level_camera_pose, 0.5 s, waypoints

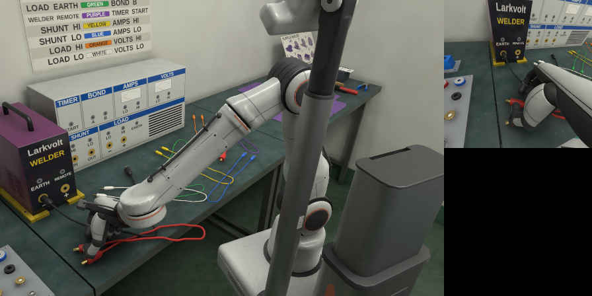R -305 704 698, -46 88 -13, -28 -1 96, 17, tips 24 39 155, 24 93 157, 9 62 105, -14 57 94, -30 55 85. Base. Camera 717, 4 49 87, 100 -8 0
R424676424454588487472499596017t500500500i500500500m500500500r500500500l500500500 B500500500

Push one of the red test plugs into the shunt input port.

R424679425454588487472500596017i501496500m500500499r500501499l500501499 B500499500
